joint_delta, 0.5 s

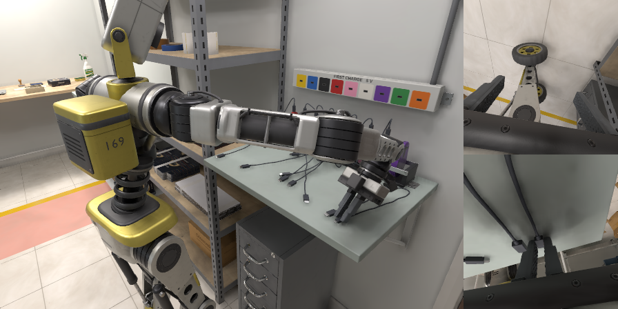R joints 86 76 -109 71 -72 102 19, 299 -499 936, -52 24 -82, -42 -91 0, 12. L joints 23 40 -109 45 -42 28 -134, 145 336 523, -23 -31 -92, 96 -24 -16, 110. Torso joints 469. Base. Camera -333 -665 1408, 68 59 -43, 64 -77 -3

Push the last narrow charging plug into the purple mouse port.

R564506548501466530506488 L500500499501500500501500 B500500500
